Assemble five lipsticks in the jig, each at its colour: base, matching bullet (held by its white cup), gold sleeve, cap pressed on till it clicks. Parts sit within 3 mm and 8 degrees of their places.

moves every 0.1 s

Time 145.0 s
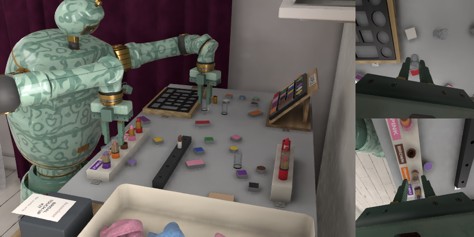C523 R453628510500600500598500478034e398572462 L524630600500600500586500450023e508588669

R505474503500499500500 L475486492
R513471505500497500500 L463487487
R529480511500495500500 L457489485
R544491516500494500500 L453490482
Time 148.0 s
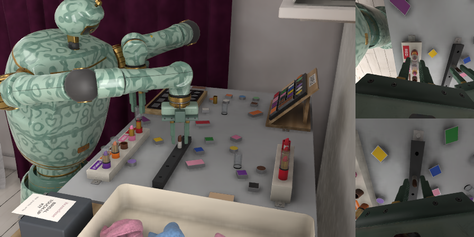C523 R501638528500600500600500503029e437578493 L466621555500600500587500450023e509565612

R499505500500499500481 L499505500
L499505500
R499499500500500500500 L500504501
R499499501 L500502501
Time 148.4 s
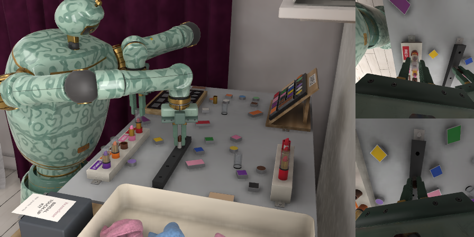C523 R501639528500600500600500503012e437578493 L466624555500600500587500450023e509567611

hold
L499500500
hold
L499501500
R500499500 L499507501
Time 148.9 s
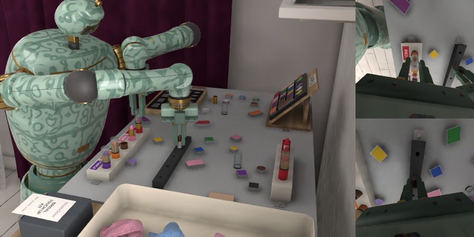C523 R501638528500600500600500503012e437578493 L466624555500600500587500450023e510567611

R500497500 L499513501
R499493500 L500515500
R499488501 L500514500
R499485501 L499512501
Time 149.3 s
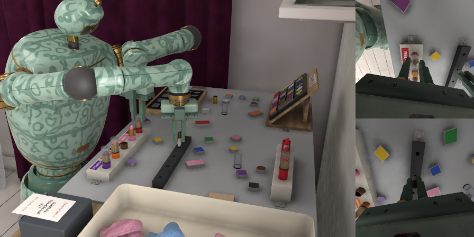C523 R501635528500600500600500503012e437577493 L465629555500600500587500450023e510570611

R500486500 L500515500
R501489499 L500515500e504515497
R501493499 Le503513497
hold
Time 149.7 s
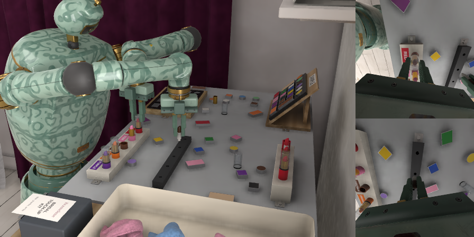C523 R501631528500600500600500503012e437574494 L465629555500600500587499450023e511571610

R501499500 L500514500
L500509500
L500503500500500501511
L500501500
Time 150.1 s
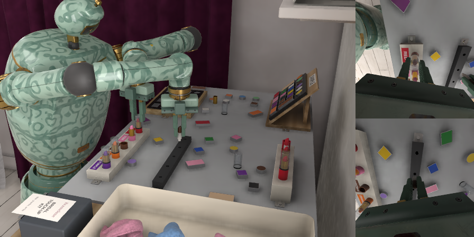C523 R501631528500600500600500503012e437574494 L466629555500600500587500450034e511571610

L499500500
R499498500 L499497501
hold
hold
hold
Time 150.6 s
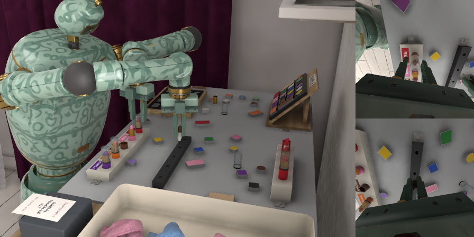C523 R501630528500600500600500503012e436573494 L466629555500600500587500450034e511571611

hold
R498496499
R496493496 L499499500
R490491488500501500500 L499493500
R485491481500502500500 L500486500
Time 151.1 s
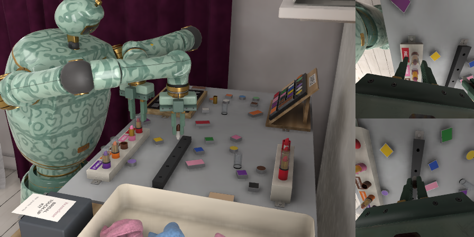C523 R499628525500600500600500503012e434572491 L466627555500600500587500450034e510570611

R480491475500502500500 L502479501
R478492471500502500500 L507475503
R477494470500502501500 L521479508
R476495473500502501500 L536488514
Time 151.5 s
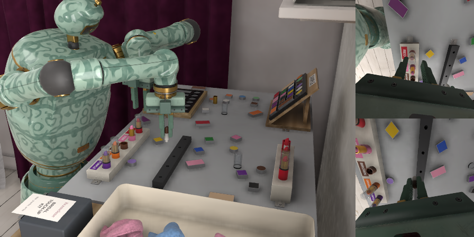C523 R490625513501600500600499500012e425569480 L470618556500600500587500450034e510565617

R474494485500503500500 L544497518
R473493499500503500500 L545503518501500499500e510517532
R478493517500502501500 L545507518
R484494530500502501500 L545508518
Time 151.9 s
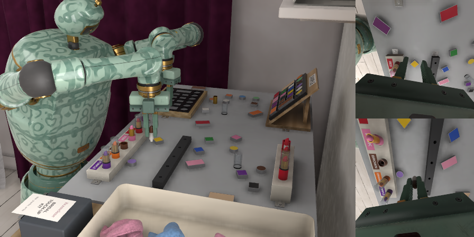C523 R480622512501600500600499496012e417567474 L490619564500600500586500450034e514572631

R487496537500502501500 L546508518
R488497537500502500500 L544508517
R489500532500502500500 L542510516
R491502528500502500500 L538512515
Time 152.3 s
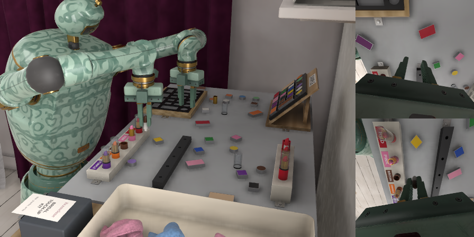C523 R474621527501600500600499493012e420566478 L509623571500600500587500450034e515579642

R494504519 L527512511
R496505510 L514510506
R497504503 L505506502
L501502500
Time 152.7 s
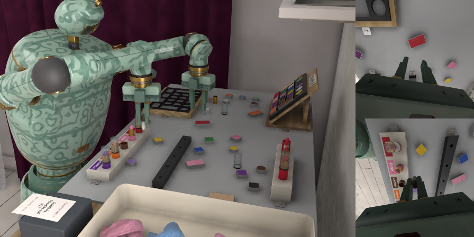C523 R472623532500600500600500492012e422567479 L517627574500600500587500450034e516583645

hold
hold
B500499501
B501495507
B503486519
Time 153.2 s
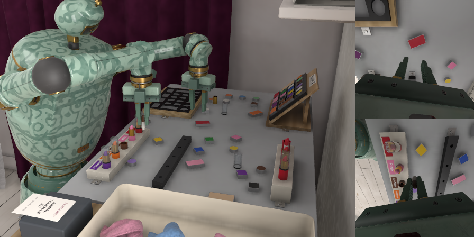C523 R473623532500600500600500492012e423567479 L517627575500600500587500451034e515583646

B505476533
B507468545
B509460555
B510454563
